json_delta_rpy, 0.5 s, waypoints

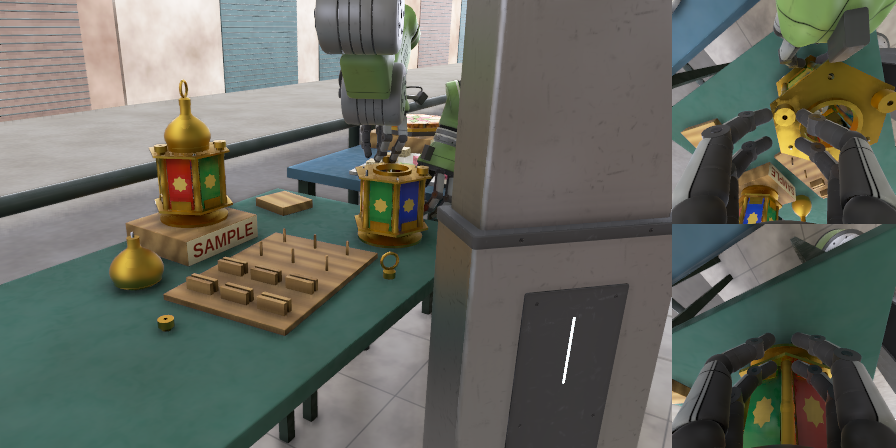R 393 -17 42, -13 35 -93, -93 -36 0, 17, tips 19 -17 147, 18 17 147, -18 17 147, -18 -16 147. L 418 74 165, -2 12 -99, -98 -20 0, 25, tips 19 21 147, 18 -21 147, -18 -21 146, -18 21 146. Base. Camera -697 400 422, 92 -19 -34, -20 -98 0

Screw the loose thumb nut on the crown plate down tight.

{"right": {"position": {"x": -1.6, "y": -1.5, "z": -6.7}, "rotation": {"roll": -0.5, "pitch": -0.1, "yaw": 0.1}, "thumb": {"thumb_x": 0.0, "thumb_y": -0.1, "thumb_z": 0.0}, "index": {"index_x": 0.0, "index_y": 0.1, "index_z": 0.2}, "middle": {"middle_x": 0.0, "middle_y": 4.4, "middle_z": 2.1}, "ring": {"ring_x": 0.0, "ring_y": -0.6, "ring_z": -0.3}}, "left": {"position": {"x": 6.0, "y": 0.4, "z": -1.8}, "rotation": {"roll": -0.1, "pitch": 0.0, "yaw": -19.5}, "grip": 0.09, "thumb": {"thumb_x": 0.0, "thumb_y": -10.6, "thumb_z": -3.1}, "index": {"index_x": 0.0, "index_y": 13.0, "index_z": -4.2}, "middle": {"middle_x": 0.0, "middle_y": 11.7, "middle_z": -2.9}, "ring": {"ring_x": 0.0, "ring_y": -12.4, "ring_z": -3.4}}, "base": {"forward": -0.1, "left": -0.1, "turn_left": 0.0}}
